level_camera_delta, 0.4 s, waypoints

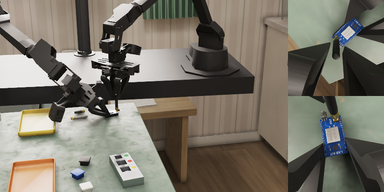R -124 520 1204, 59 75 29, 47 -2 -88, 24. L -87 465 1216, 2 100 0, -83 1 55, 16. Camera 1331, 0 36 93, 100 1 0

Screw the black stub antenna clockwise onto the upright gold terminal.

R500500500500500500496 L499500500499418500499
